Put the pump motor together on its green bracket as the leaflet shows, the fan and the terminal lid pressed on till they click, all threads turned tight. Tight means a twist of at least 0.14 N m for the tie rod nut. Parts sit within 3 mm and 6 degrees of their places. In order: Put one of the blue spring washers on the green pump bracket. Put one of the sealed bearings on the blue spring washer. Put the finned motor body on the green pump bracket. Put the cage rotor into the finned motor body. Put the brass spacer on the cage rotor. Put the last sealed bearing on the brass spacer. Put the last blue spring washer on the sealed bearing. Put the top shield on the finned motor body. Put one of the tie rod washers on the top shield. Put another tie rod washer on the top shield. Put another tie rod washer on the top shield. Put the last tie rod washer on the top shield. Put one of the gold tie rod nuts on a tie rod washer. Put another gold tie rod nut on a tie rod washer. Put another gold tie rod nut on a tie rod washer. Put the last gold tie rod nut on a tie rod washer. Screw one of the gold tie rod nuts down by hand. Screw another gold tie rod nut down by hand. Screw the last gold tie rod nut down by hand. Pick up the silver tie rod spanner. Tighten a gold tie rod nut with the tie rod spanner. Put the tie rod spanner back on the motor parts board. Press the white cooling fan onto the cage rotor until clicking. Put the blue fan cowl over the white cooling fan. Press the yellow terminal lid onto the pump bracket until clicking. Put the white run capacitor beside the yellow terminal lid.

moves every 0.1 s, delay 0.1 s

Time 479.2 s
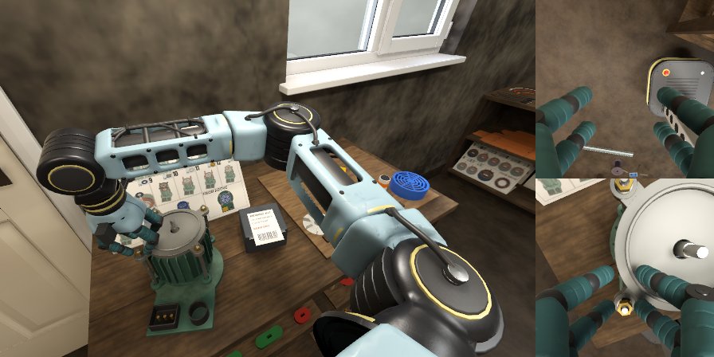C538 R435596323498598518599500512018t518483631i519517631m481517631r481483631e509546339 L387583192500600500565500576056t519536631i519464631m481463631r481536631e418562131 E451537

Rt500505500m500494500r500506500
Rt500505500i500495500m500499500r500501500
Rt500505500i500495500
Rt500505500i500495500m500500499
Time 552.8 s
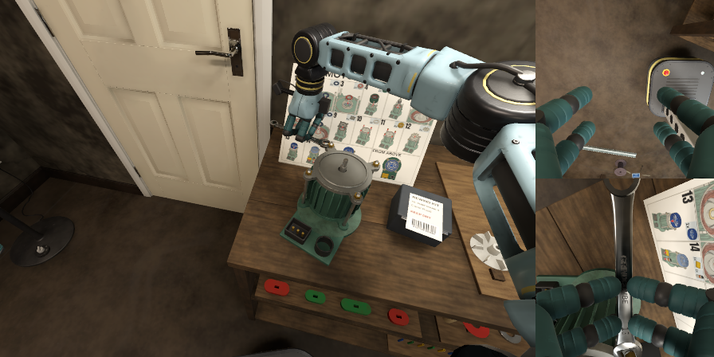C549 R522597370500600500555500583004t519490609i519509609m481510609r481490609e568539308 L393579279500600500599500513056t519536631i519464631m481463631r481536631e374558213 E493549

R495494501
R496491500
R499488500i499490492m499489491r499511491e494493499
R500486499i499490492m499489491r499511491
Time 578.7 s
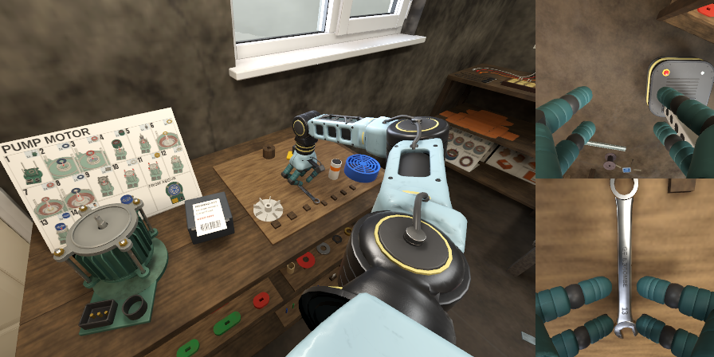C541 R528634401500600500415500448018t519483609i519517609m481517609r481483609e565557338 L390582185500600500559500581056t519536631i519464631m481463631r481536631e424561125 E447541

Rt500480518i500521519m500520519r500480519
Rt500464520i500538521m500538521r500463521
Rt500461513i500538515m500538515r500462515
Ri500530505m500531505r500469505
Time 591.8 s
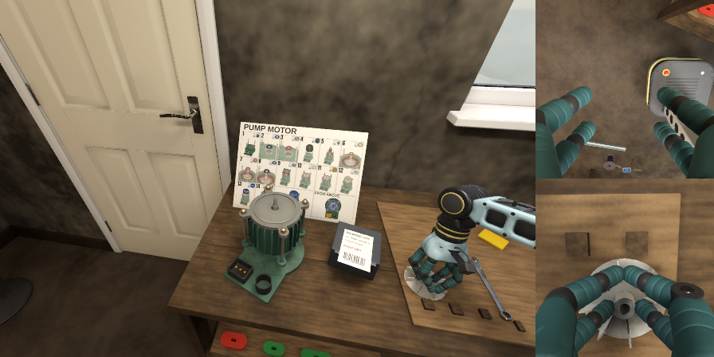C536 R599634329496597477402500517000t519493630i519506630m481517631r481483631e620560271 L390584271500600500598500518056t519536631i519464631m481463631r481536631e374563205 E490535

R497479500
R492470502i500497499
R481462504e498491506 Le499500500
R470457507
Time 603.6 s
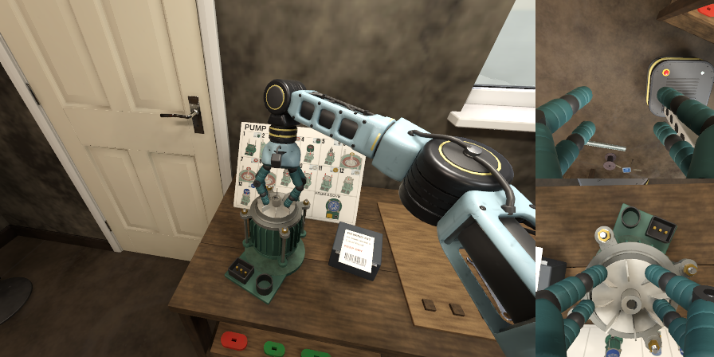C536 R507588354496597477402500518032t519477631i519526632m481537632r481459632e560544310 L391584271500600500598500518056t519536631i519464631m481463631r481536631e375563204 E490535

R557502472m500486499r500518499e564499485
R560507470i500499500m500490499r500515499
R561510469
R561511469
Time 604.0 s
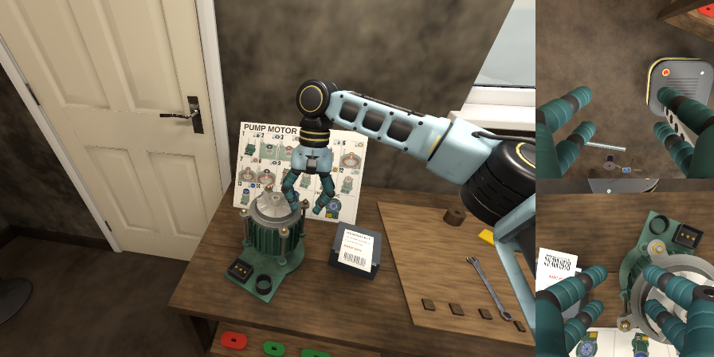C536 R521587347495597477402500518031t519477631i519524631m481527631r481471631e580544306 L390584271500600500598500518056t519536631i519464631m481463631r481536631e375563204 E490535

R558511470
R554511472
R543509478
R527505486
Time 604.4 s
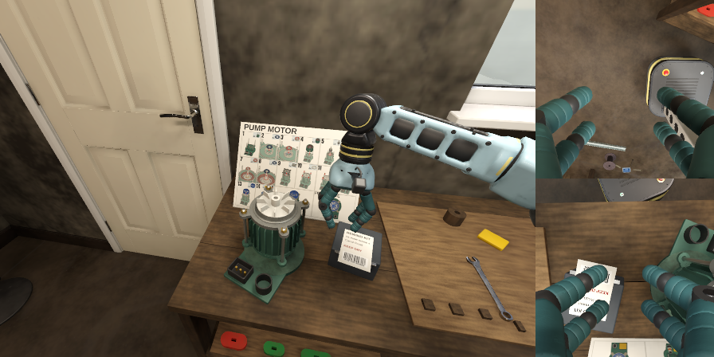C536 R541591337495597477402499518030t519477631i519523631m481524631r481477631e598547297 L390584271500600500598500518056t519536631i519464631m481463631r481536631e375563204 E490535

hold
hold
hold
R501500498
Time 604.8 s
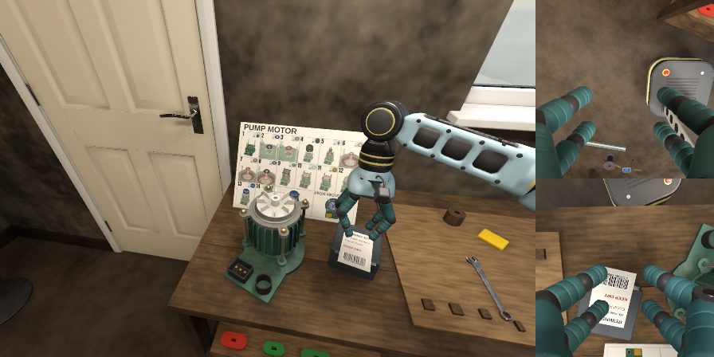C536 R548592334495597477402500518030t519477631i519523631m481524631r481477631e603548293 L390584271500600500598500518056t519536631i519464631m481463631r481536631e375563204 E490535

hold
hold
Rt500496501i500504501m500503501r500496501
Rt500477503i500522503m500522503r500478503
Rt500452497i500548497m500548497r500452497
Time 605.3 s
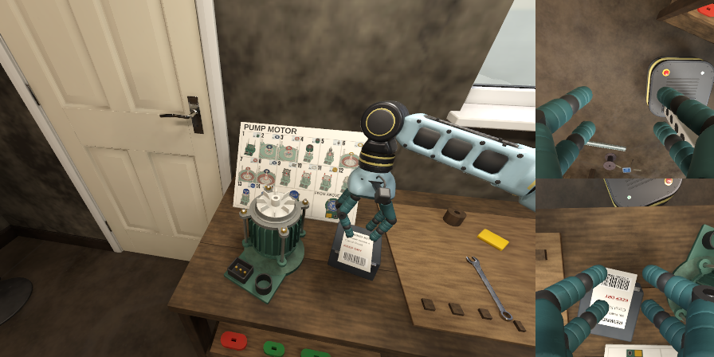C536 R548592334496597476402500518032t519476631i519524631m481524631r481476631e603548293 L390584271500600500598500518056t519536631i519464631m481463631r481536631e375563204 E490535

Rt500444486i500559485m500559485r500441485
Rt500455481i500551479m500551479r500449479
Rt500473483
hold
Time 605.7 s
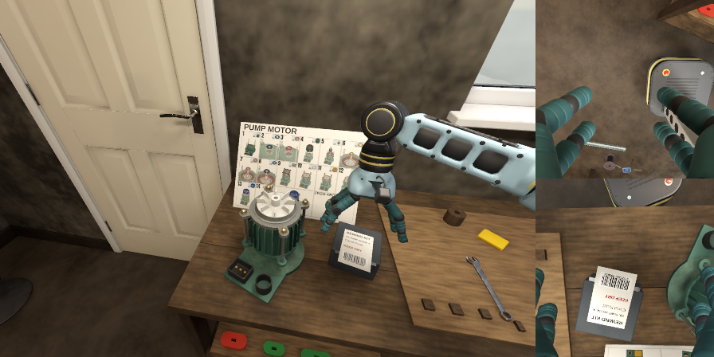C536 R548592334496597476402500518112t519417622i519581623m481581623r481419623e603548293 L390584271500600500598500518056t519536631i519464631m481463631r481536631e375563204 E490535

hold
hold
Rt499513509i500487508m500487508r500513508
hold
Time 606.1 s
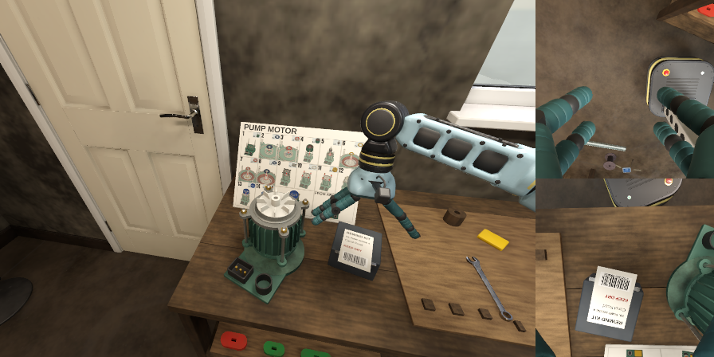C536 R548592334496597476402500518112t519406613i519594614m481594614r481406614e603548293 L390584271500600500598500518056t519536631i519464631m481463631r481536631e375563204 E490535

Rt500512508
Rt500511507i500490506m500490506r500510506
Rt500501500i500499501m500499501r500501501
Rt500511505i500484508m500484508r500516508
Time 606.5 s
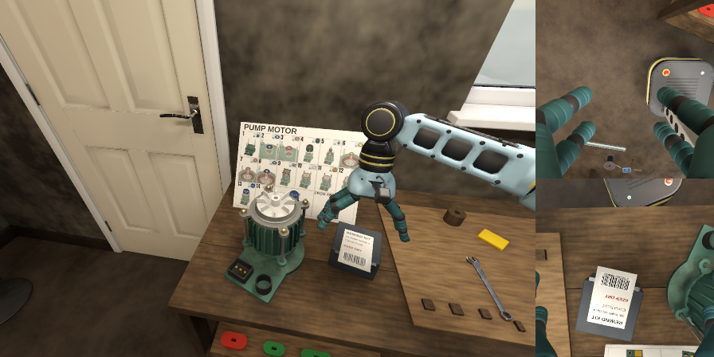C536 R548592334496597476402500518112t519422625i519579623m481579623r481421623e603548293 L390584271500600500598500518056t519536631i519464631m481463631r481536631e375563204 E490535

Rt500506503i500494503m500494503r500506503
Rt500513506i500483507m500483507r500517507
Rt500500501i500496502m500496502r500504502
Rt500496498i500504498m500504498r500496498
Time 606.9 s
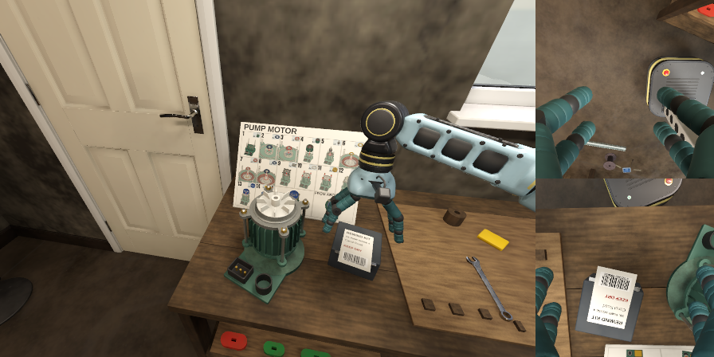C536 R548592334496597476402500518112t518432629i519567629m481567629r481433629e603548293 L390584271500600500598500518056t519536631i519464631m481463631r481536631e375563204 E490535

Ri500508497m500508497r500492497
hold
hold
hold
hold
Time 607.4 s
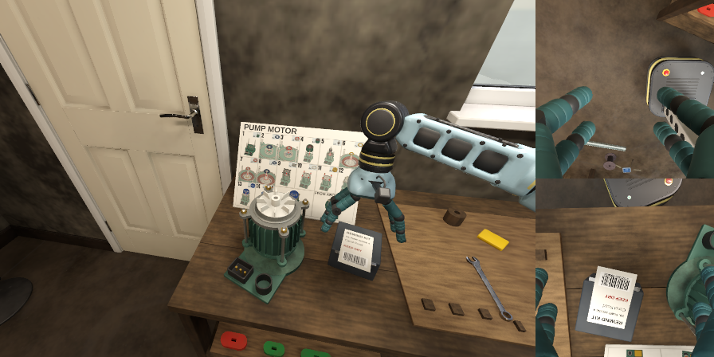C536 R548592334496597476402500518112t518426626i519574627m481574627r481426627e603548293 L390584271500600500598500518056t519536631i519464631m481463631r481536631e375563204 E490535

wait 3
R500499499
hold
hold
B500496504
B500484514
B501468527
R505501500 B502456537
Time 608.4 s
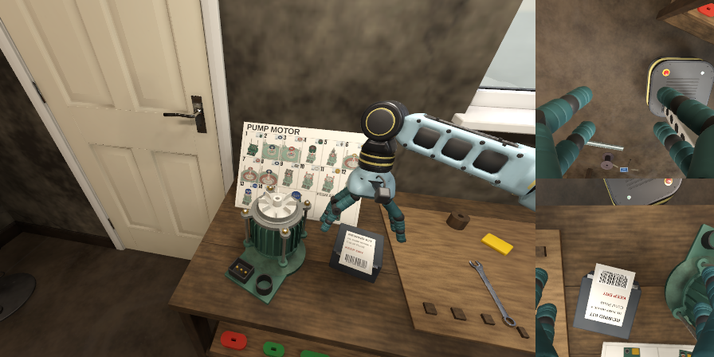C536 R548592334496597476402501518112t518426626i519574627m481574627r481426627e605548292 L391585272501600500598499518056t519536631i519464631m481463631r481536631e375563206 E490535

B503450542
B503451540
B502460534
B501475522
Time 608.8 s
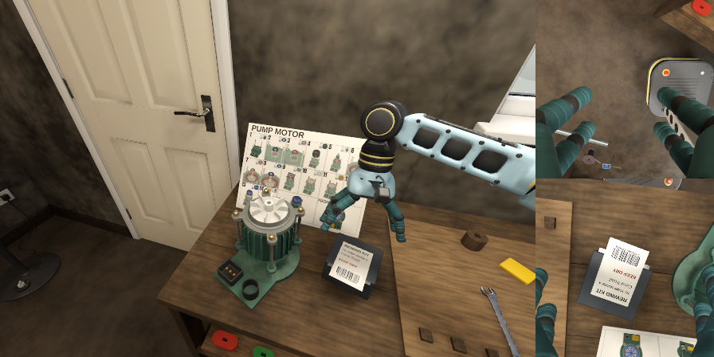C536 R547592334495597476402500518112t518426626i519574627m481574627r481426627e601548291 L390583271500600500598500518056t519536631i519464631m481463631r481536631e371563206 E490535

hold
hold
hold
hold
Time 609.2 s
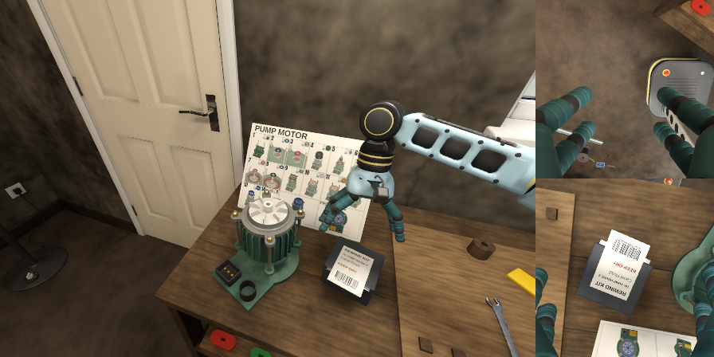C536 R547592334496597476402500518112t518426626i519574627m481574627r481426627e603548293 L390584271500600500598500518056t519536631i519464631m481463631r481536631e375563204 E490535

hold
hold
hold
hold
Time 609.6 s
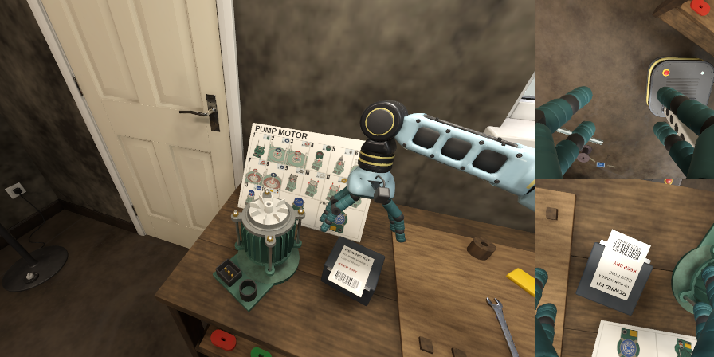C536 R547592334495597476402500518112t518426626i519574627m481574627r481426627e603548293 L390584271500600500598500518056t519536631i519464631m481463631r481536631e374563204 E490535

hold
hold
hold
E489500
E466499
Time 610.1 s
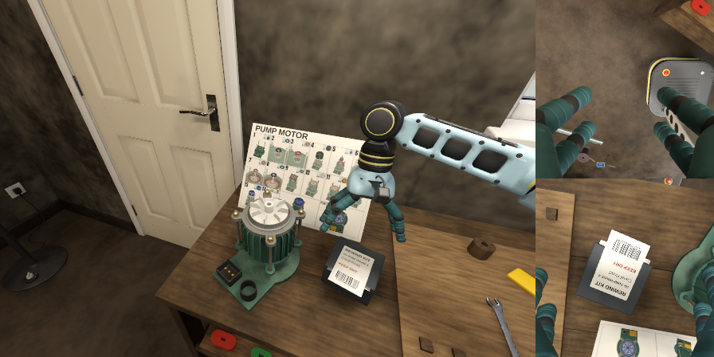C536 R547592334496597476402500518112t518426626i519574627m481574627r481426627e603548293 L390584271500600500598500518056t519536631i519464631m481463631r481536631e375563204 E490535

E433499
E401498
E374498
E359498
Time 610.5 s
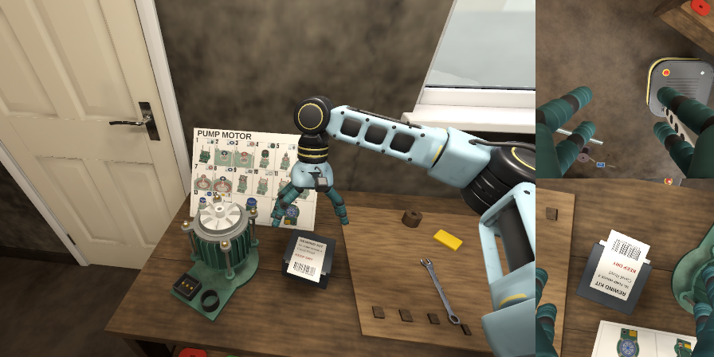C535 R522592342501597476400500495112t518426626i519574627m481574627r481426627e586548315 L383584245500600500592500540056t519536631i519464631m481463631r481536631e383563176 E477535

E356498
E366498
E388498
E421498
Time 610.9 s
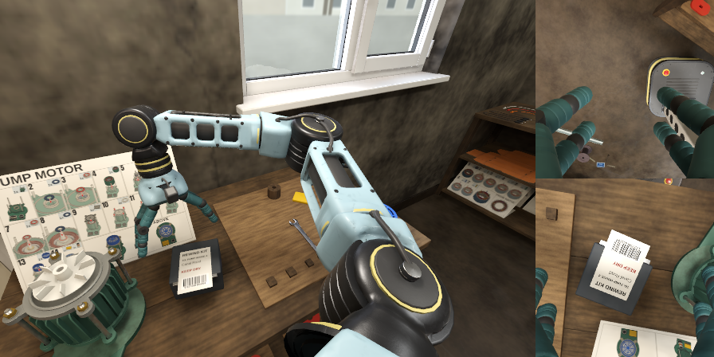C535 R446592331516597482425500434112t518426626i519574627m481574627r481426627e513549349 L398584169500600500547500588056t519536631i519464631m481463631r481536631e441563115 E438535

hold
hold
hold
hold
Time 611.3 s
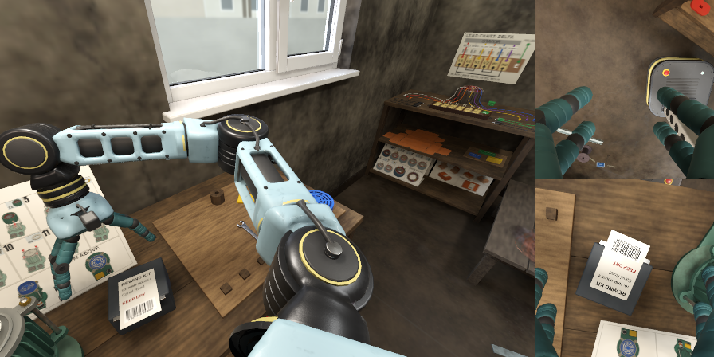C534 R426593318519597485440500420112t518426626i519574627m481574627r481426627e487549349 L412584149500600500528500596056t519536631i519464631m481463631r481536631e465563105 E426534

hold
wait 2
R513502509
R526505519501500501500
R541508531501500502500
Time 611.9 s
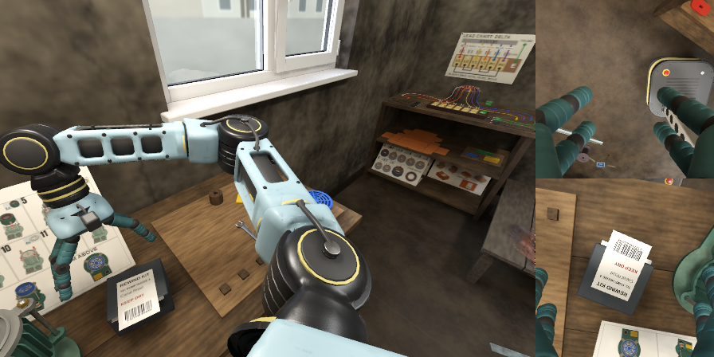C534 R427593319519597486440500420112t518426626i519574627m481574627r481426627e488549349 L412585149500600500527500596056t519536631i519464631m481463631r481536631e466563105 E426534

R551510539502500503500
R557512543502500503500
R559513544502500502500
R560513545502500502500
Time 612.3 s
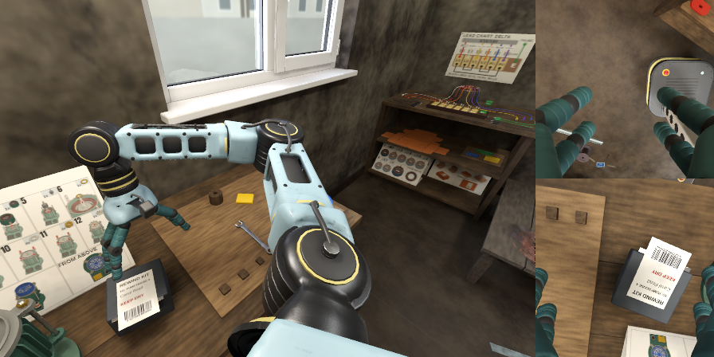C534 R442596330516598487440499420112t518426626i519574627m481574627r481426627e504553353 L412584148500600500527500596056t519536631i519464631m481463631r481536631e465563105 E426534

R560513545503500502500
R561513545
R561512545503499502500
R561513545e558514479
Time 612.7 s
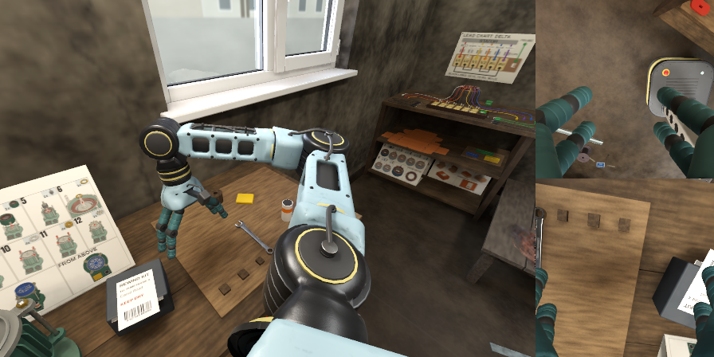C534 R460601345513599489440499420112t518426626i519574627m481574627r481426627e526557352 L412584149500600500527500596056t519536631i519464631m481463631r481536631e465563105 E426534

R561513546503500502500e555513476
R560513545503500502500e550510474
R560513545503500502500e545504473
R561513545503500502500
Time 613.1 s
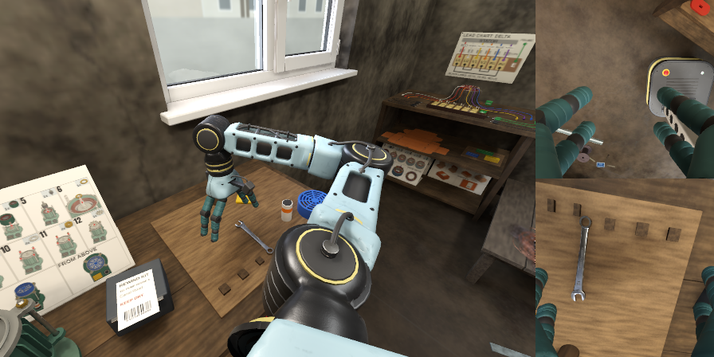C534 R479605359510599491441499420112t518426626i519574627m481574627r481426627e545561346 L412584149500600500527500596056t519536631i519464631m481463631r481536631e465563105 E426534

R561513546503500502500
R562513546503500502500
R561512546503500502500
R561512546503500502500e519504481
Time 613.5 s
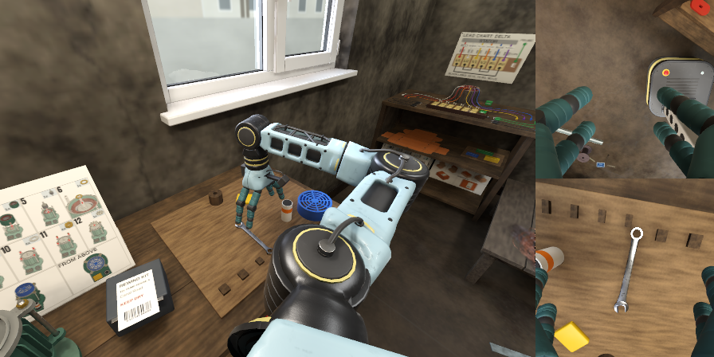C534 R497609374506600494441499420112t518426626i519574627m481574627r481426627e556562337 L412585149500600500527500596056t519536631i519464631m481463631r481536631e465563105 E426534

R561512546503500502500
R561513546503500502500
R561514545504500502500
R561513545504500502500
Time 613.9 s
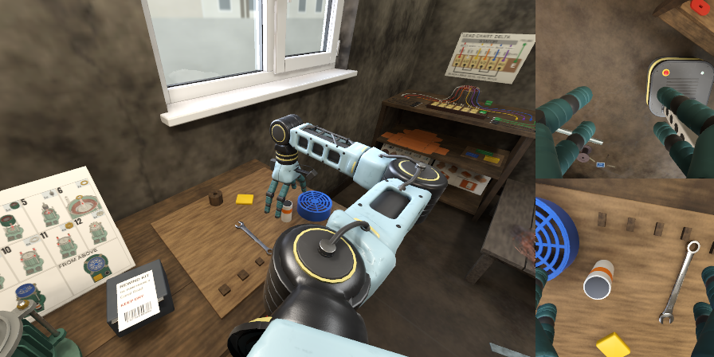C534 R516614389503600495441498419112t518426626i519574627m481574627r481426627e561563332 L412585149500600500527500596056t519536631i519464631m481463631r481536631e465563105 E426534

R561513545504500502500
R558512543e494502506
R551511538503500501500e491505509
R536507526e493505506
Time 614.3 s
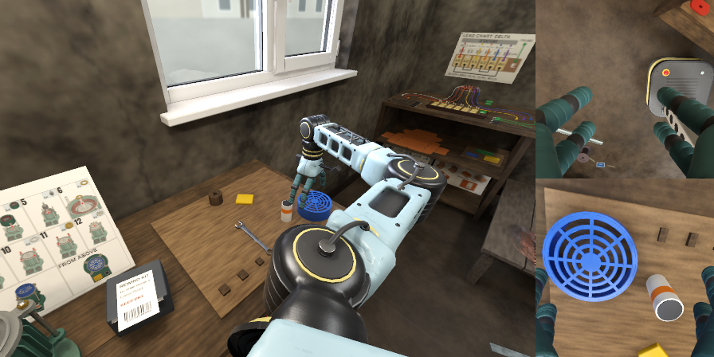C534 R534618403500600498441498419112t518426626i519574627m481574627r481426627e561563332 L412585149500600500527500596056t519536631i519464631m481463631r481536631e465563105 E426534

R520503515e496500503
Re498499502
hold
hold
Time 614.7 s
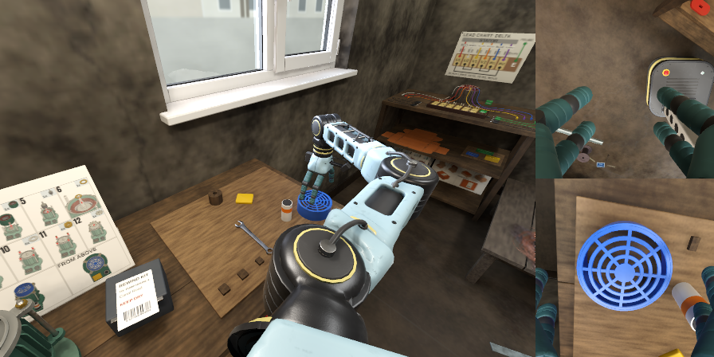C534 R541619408500600499441499419112t518426626i519574627m481574627r481426627e559563334 L412584148500600500527500596056t519536631i519464631m481463631r481536631e465563105 E426534

R500500500501500500500
hold
hold
R499507499
R498516499
